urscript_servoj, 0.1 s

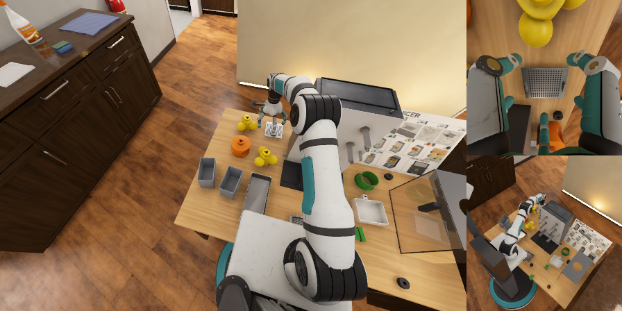R joints -18 59 61 -4 61 69, 725 193 78, 1 -7 -100, 65 -76 6, 121, tips 0 -69 147, 66 -21 146, 40 56 147, -40 56 147, -65 -21 147. Torso joints 604. Base. Head 16 58. Camera 10 207 815, 51 14 -85, 28 -96 0
servoj([-0.3063, 1.0345, 1.0574, -0.0783, 1.0632, 1.2042])
rq_move(59)
set_thumb([0.000, -0.069, 0.147])
set_index([0.066, -0.021, 0.146])
set_middle([0.040, 0.056, 0.147])
set_ring([-0.040, 0.056, 0.147])
set_little([-0.065, -0.021, 0.147])
set_torso([0.604])
set_base([0.000, 0.000, 0.0000])
set_head([0.2800, 1.0132])

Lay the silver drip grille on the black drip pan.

servoj([-0.3059, 1.0482, 1.0513, -0.0791, 1.0576, 1.2133])
set_ring([-0.041, 0.056, 0.147])
set_little([-0.066, -0.022, 0.147])
set_base([0.000, 0.000, 0.0005])
